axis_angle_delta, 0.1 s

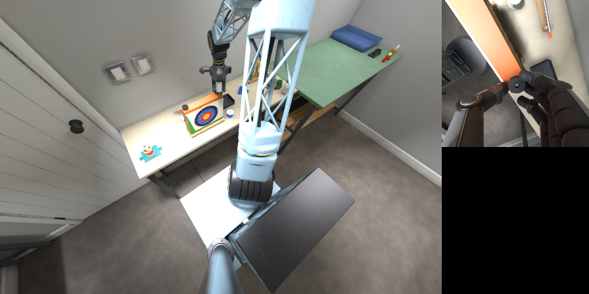R 598 -259 257, 2 -2 -100, 83 -55 3, 29, tips 0 -25 176, 30 15 176, 0 28 179, -30 16 176. Base. Camera -7 165 864, 40 -29 -87, -59 -81 0

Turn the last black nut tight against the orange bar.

position: 0.2 -0.1 0.1; rotation: 0.00 0.00 1.00 2.0; gripper: 3.0; thumb: 0.0 0.0 0.0; index: 0.0 0.1 0.0; middle: 0.0 0.0 0.0; ring: 0.0 0.0 0.0
base: 0.0 0.0 0.0
